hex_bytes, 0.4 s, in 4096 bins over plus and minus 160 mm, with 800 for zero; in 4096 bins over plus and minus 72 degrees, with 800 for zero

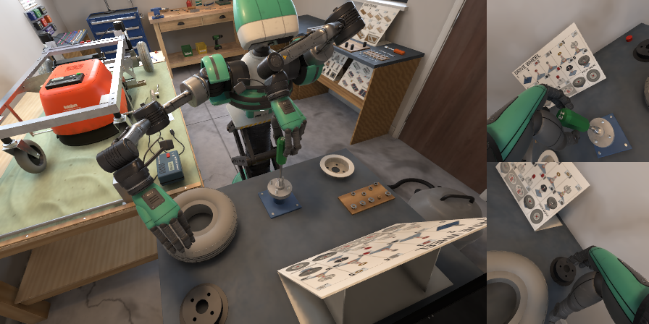R -203 499 302, 0 100 0, 73 0 -68, 96, tips 15 -10 124, 21 99 126, 4 104 126, -12 104 122, -28 102 103. L 85 429 509, -1 100 -1, -45 1 89, 39, tips 15 -19 125, 24 -73 126, 6 -74 125, -10 -40 65, -22 -39 59. Base. Camera 690, -5 69 73, 100 7 0

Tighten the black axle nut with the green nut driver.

8008008008008008000008008008008008008008008008008008008008008008007F57FF8077F57FF4BE980800800800800800800800800800800800800800800800800800800
